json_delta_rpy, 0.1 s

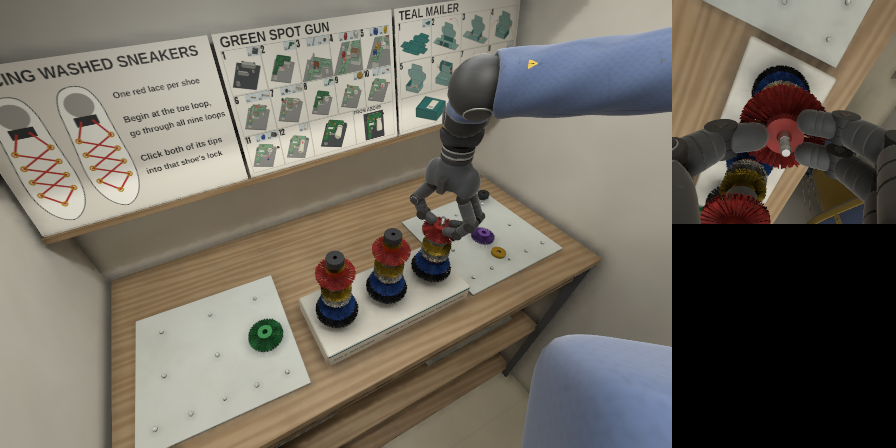R 642 -2 1016, -2 -3 -100, -54 -84 4, 22, tips 0 -25 159, 15 20 160, -15 20 160. Base. Camera 65 141 1542, 72 13 -68, 15 -99 -2

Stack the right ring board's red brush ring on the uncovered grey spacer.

{"arm": {"position": {"x": 0.4, "y": 0.4, "z": 1.5}, "grip": 0.05, "thumb": {"thumb_x": 0.0, "thumb_y": -3.0, "thumb_z": 1.0}, "index": {"index_x": 0.0, "index_y": 3.6, "index_z": 1.2}, "middle": {"middle_x": 0.0, "middle_y": 3.0, "middle_z": 2.0}}}
